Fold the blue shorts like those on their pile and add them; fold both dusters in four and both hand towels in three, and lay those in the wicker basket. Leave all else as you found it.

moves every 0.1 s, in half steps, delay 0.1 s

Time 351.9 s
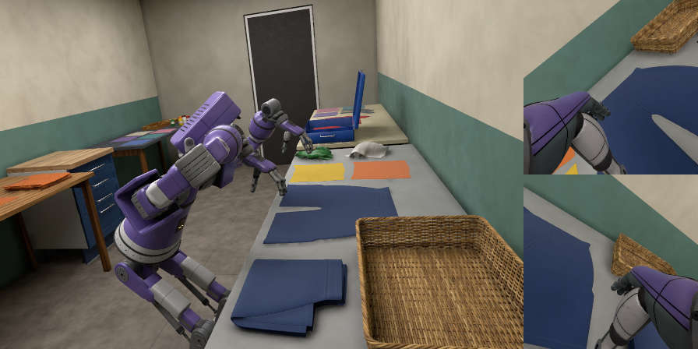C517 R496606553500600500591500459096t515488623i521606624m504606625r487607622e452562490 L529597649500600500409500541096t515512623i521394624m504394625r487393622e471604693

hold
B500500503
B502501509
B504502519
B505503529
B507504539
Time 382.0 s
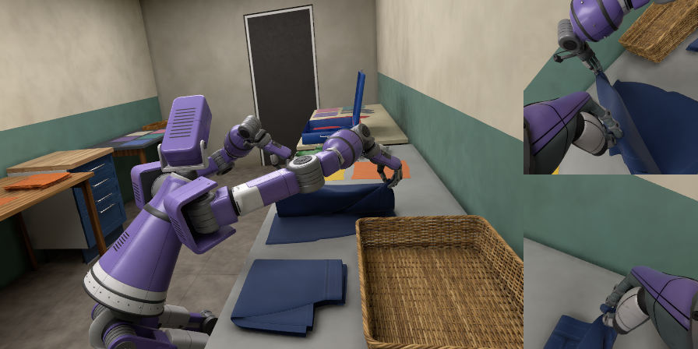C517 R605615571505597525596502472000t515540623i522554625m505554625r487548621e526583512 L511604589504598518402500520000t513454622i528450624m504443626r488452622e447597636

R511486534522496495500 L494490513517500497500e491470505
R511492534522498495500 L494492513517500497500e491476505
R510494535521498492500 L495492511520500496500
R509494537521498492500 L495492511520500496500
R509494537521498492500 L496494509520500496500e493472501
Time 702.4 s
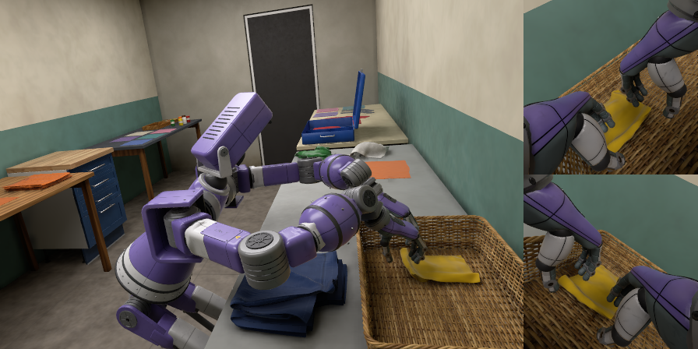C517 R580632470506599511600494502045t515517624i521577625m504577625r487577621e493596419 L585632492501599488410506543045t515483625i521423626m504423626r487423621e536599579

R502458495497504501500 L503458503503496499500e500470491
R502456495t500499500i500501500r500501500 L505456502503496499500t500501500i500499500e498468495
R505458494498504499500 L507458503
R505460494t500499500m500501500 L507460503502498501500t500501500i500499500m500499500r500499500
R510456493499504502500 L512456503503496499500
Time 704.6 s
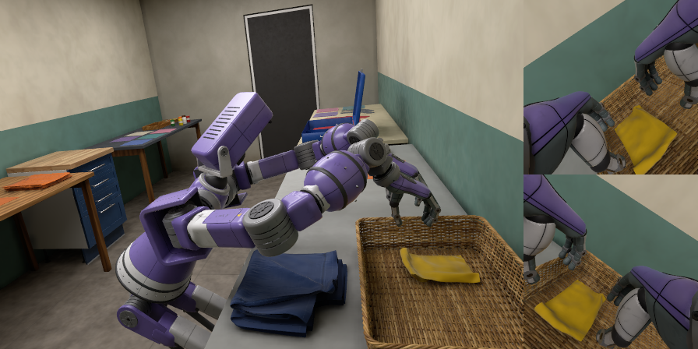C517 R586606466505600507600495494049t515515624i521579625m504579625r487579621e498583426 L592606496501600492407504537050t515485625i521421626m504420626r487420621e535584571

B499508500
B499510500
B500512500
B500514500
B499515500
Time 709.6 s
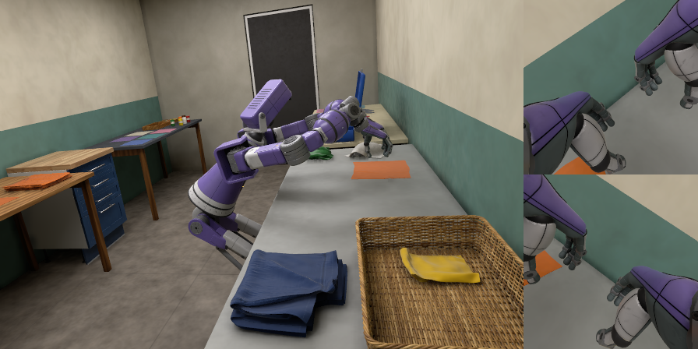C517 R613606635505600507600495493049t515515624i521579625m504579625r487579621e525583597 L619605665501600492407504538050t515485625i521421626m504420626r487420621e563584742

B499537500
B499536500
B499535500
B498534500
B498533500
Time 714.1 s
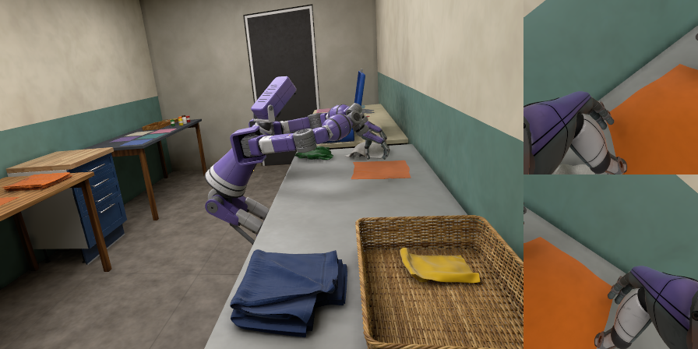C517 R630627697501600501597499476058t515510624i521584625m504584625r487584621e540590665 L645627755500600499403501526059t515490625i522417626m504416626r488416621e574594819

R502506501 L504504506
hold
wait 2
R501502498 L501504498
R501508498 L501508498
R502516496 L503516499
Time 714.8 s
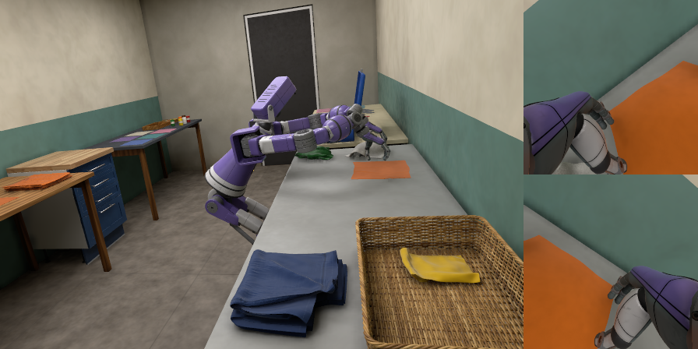C517 R630628697501600500597499475058t515510624i521584625m504584625r487584621e541591666 L646628756500600500403500525059t515490625i522417626m504416626r488416621e574595819

R502522495 L506524501
R505532494500502500500 L508532502
R505538494 L508538502501502498500
R507540494 L509540500
R506540492 L511540501
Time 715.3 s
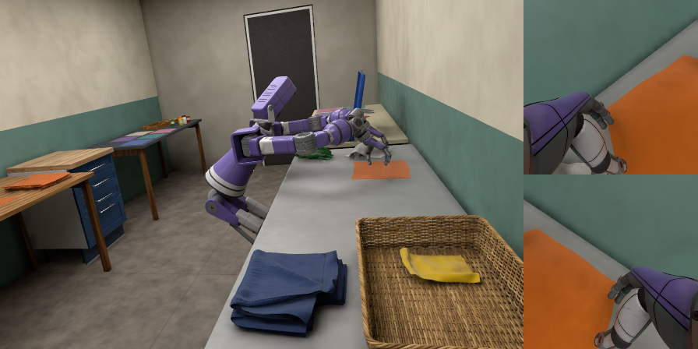C517 R631635696501600500597500475058t515510624i521584625m504584625r487584621e541594665 L647635756500600500403500525059t515490625i522417626m504416626r488416621e574599819

R506544492 L511542501
R507540490498502499500 L511540501
R505534494 L507534499498500499500e500510500
R504526495 L506528501
R502518496 L505518502
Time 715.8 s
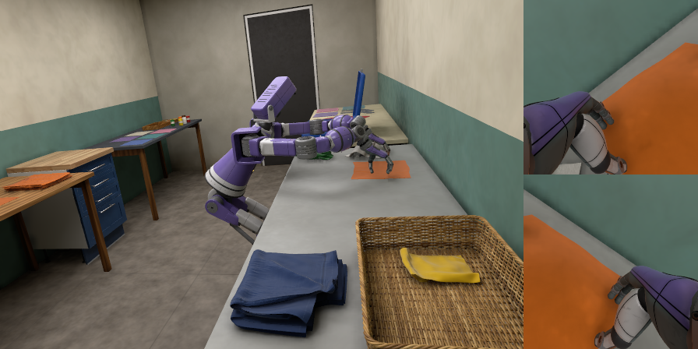C517 R633645694501600500596499474059t515510624i521584625m504584625r487584621e541599666 L650645756501600500403501526059t515490625i522417626m504416626r488416621e574603818

R501510498 L503510499
R501506498 L500504500
L500502500
hold
hold
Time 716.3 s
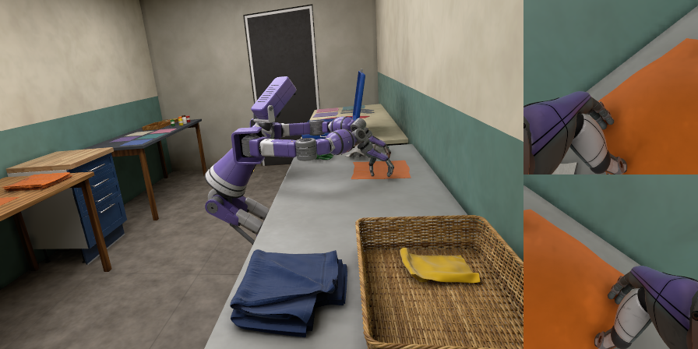C517 R633648693501600499597499474059t515510624i521584625m504584625r487584621e541600666 L650648757501600500403501526059t515490625i522417626m504416626r488416621e574604818

hold
R500502500 L500502500
R500506500 L500506500
R500508500 L500508500
R500508500 L500508500
R500508500 L500508500
R500508500 L500508500
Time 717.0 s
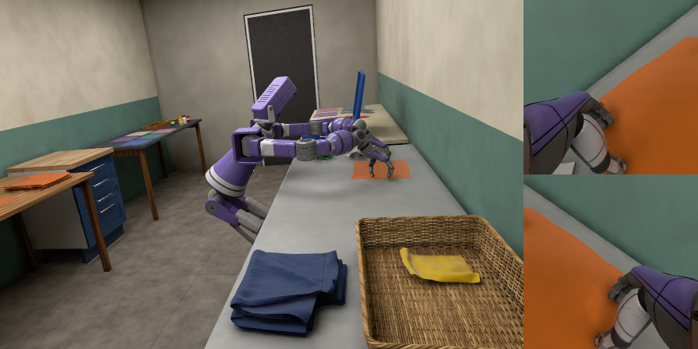C517 R633649693501600499597499474059t515510624i521584625m504584625r487584621e541601666 L650650757501600500403501526059t515490625i522417626m504416626r488416621e574605818

R500508500 L500508500
R500510500m500501500 L500510500
hold
Rt500499500 Lt501501500
R500510500m501501501
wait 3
Lm501500500
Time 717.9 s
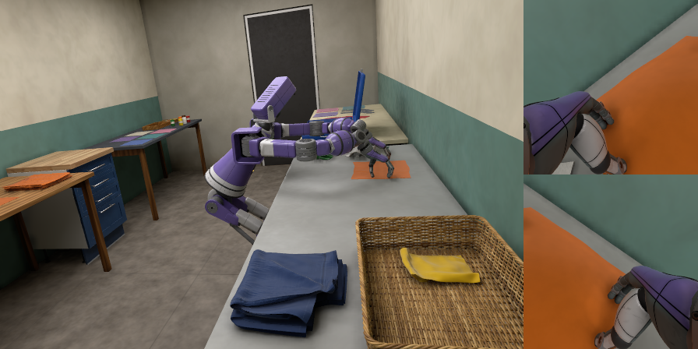C517 R633650693501600499596499474059t515510624i521584625m504584625r487584621e541601666 L650650757501600500403501526059t515490625i522417626m504416625r488416621e574606817

hold
Lt501502500
L502510501
Rm500502501
Lt501502500
L500510500m499499500
R500510500501500503500
Rt501498501
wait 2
R500512500 Lt502501499
R500512500500500500500i500499500m500501500r501499500
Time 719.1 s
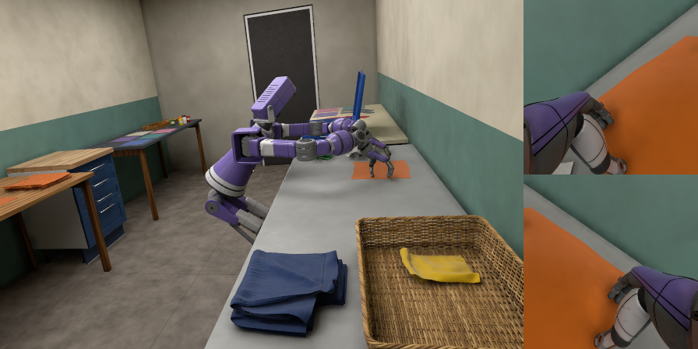C517 R633650693501600500596499474059t515510625i521584625m504584625r487584621e541601666 L650650757501600500403501526059t515491624i521417626m504416625r488416621e574606817

Rt500503500i500497500m500499500r500494500 L502510501501500503500
R500510500500500500500t501508499i500494500m500497500 Lt500498501i500502500m500502501r500502500
Rt501514498i500492499m500495499 Lt499493501m500501500r500506500
R500510500t501517498i500491499m500493499r500497500 Lt499488500i500505500m500502500
Rt501511498i500493499m500493499r500494500 L499512502t500486499i499507500m500503500
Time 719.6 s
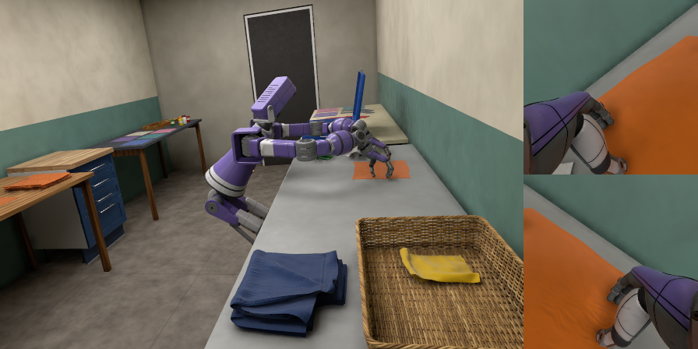C517 R633650694501600500596499474046t515518624i521576625m504580625r487578621e541601666 L650650756501600500403501526056t515489624i521418626m504417625r488419621e574606817

R501510498t500505500m500495500r500494500 Lt501486499i499508500m500504500r500502500
Rt500498501i500500501m500498501r500497500 Lt501488498i500509499m500506500r500504500
Rt499493501i500505501m500502501r500504500 L499510502t500495499m500505500r500505500
Rt499490501i500507501m500504501r500507500 Lt500499500m500505500r500506500
Rt499489501i500507500m500505501 Lt499503501i500502500r500505500
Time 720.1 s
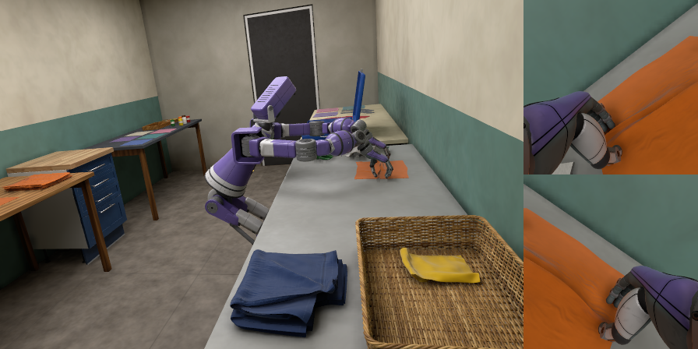C517 R633650694502600500596498474036t515523623i521574625m504575625r487575621e541601666 L650650756501600500403501526032t516472622i521427625m504423625r488425621e574606817

Rt500490501i500506500m500504501 L499510502r500504500
R498510499500500500500t500491501i500503500m500504501 Lt499503501r500503500
Lt500503501
Rt500499500i500497500m500499500r500498500 Lt500503501
Rt500505500i500498500r500495500 L502512501t500505501i500499501r500498500
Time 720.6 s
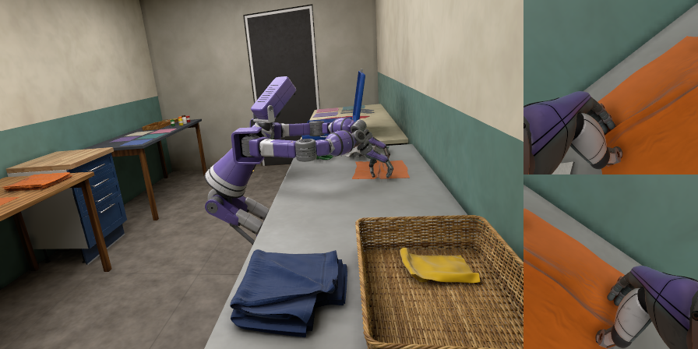C517 R633650694502600500597498474051t515514624i521580625m504580625r487580621e541601665 L650650756501600500403501526032t515474623i521427625m504426625r488431621e574606817

Rt501512499i500495500m500497500 Lt500507501i500497501m500499501r500494500
Rt501518497i500493499m500495499 Lt500509501i500496501m500497501r500492500
Rt501517497i500492499m500495499r500498500 L499510502t500508500i500495500
Rt500509498m500495499r500496500 Lt500508500i500495500
R500510500t500501500r500495500 Li500495500m500497500
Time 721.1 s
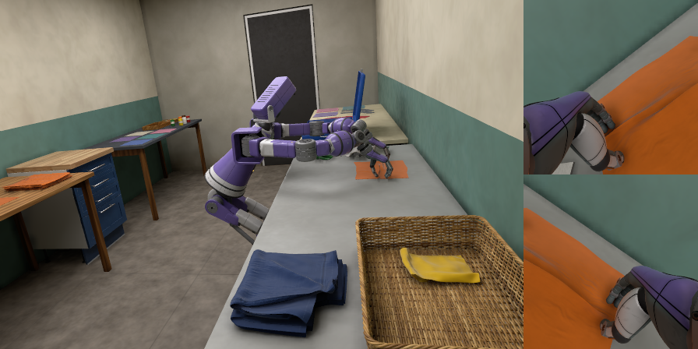C517 R633650694502600500597498474025t516532622i521571624m504574624r487574621e541601665 L650650756500600500403501526043t515482624i521424625m504425625r488423621e574606817

R500510500t500496502i500500501m500498501r500495500 Lt500504500
Rt500495502 Lt500503501m500497501
R500512500499500502500r500497500
Lt500499501i500501501m500501501r500502500
R498512499t499495501i500502500r500501500 L502512501t500496500i500502500r500505500
Rt499492501i500503500m500502500r500505500 Lt501489498i500507499m500503499
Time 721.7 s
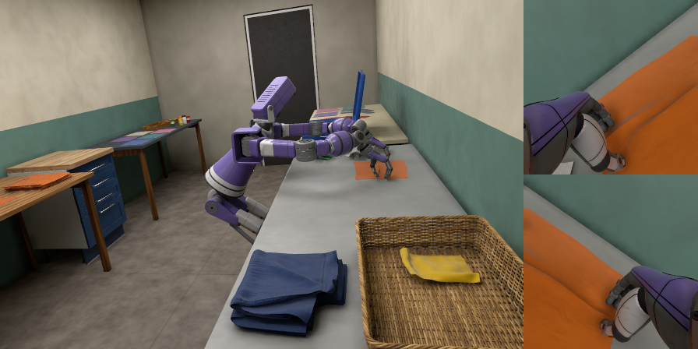C517 R633650694503600499596497474026t516530623i521570625m504572625r487567621e541601665 L650650756500600500403500526047t515484625i521422626m504423625r488424621e574606817

Rt499490502i500504501m500503501r500507500 Lt501481497i500510498m500505499r500504500
Rt499490502 L499510502t501482497i500510499m500505499r500503500
Rt500490502i500503501 Lt500490498m500504500r500503500
R498512499t500490501i500502500 Lt500499500m500504500r500505500
Rt500490501 L502510501t500503501i500501500r500505500
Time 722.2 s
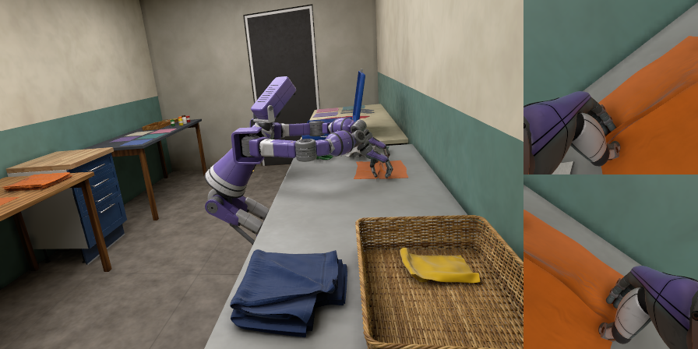C517 R633650694502600499596498474035t515524624i521574626m504574625r487574621e541601665 L650650757501600500403501526019t516465622i521433624m504429624r488430621e574606817

R500512500t500490500m499501500 Lt500505502m500502501r500504500
R500510500 Li500499501r500503500
Rt500499500i500497499m500498500r500498500 Lt499504501m500500501
Rt501507500i500495499r500494500 L499512502t499505501i500498501m500499501r500499500
Rt501515498i500492498m500496499 Lt499507501i500495501m500497501r500495500
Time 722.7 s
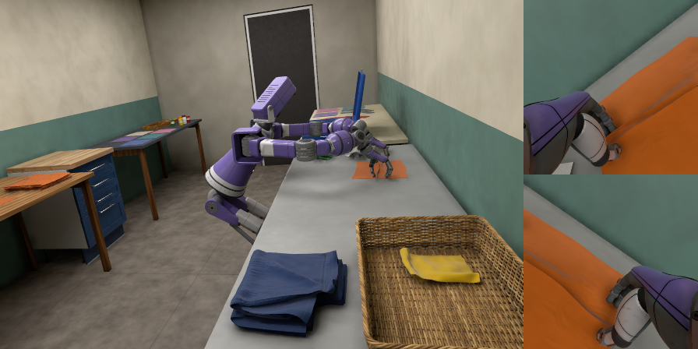C517 R633650694502600499597498474042t515517624i521573625m504574625r487574621e541601666 L650650756501600500403501526021t516469623i521434625m504432624r488435621e574606817

R501512498t502520497i500491499m500496499 Lt500508501i500494501m500496501r500493500
Rt501516497m500496499r500498500 L500512500t500508501r500494500
Rt500507499m500497500r500497500 Lt500507501i500495501m500496501
Ri500498500m500497500r500496500 L502510501t500502501i500498501m500499501r500502500
R498510499t499497502i500500501m500498501r500496500 Lt500496500i500502500m500501500r500507500
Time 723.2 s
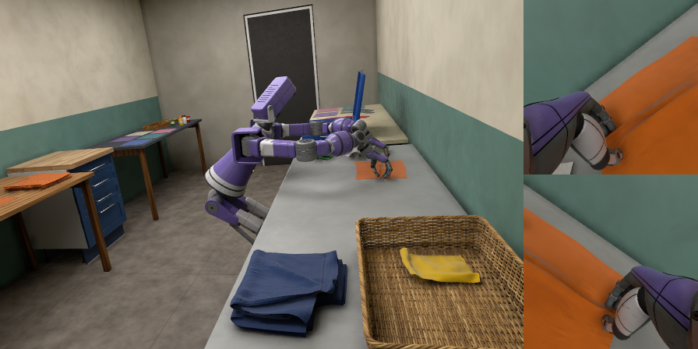C517 R633650694502600499597498474015t516536621i521564624m504568624r487567621e541602665 L650650756501600500403501526031t515476624i521430625m504429625r488428621e574606817

Rt500496502r500496500 Lt501490499i500505499m500503500
Rt500496502m500499501 Lt501489498i500505499m500503499
R498512499t500496501r500497500 Lt501490498i500505499m500503499r500502500
Rt499495501i500501500r501500500 L499510502t501490497i500506498m500504499r500502500
Rt499495502i500501501m500499501r500503500 Lt500491498i500506499r500502500
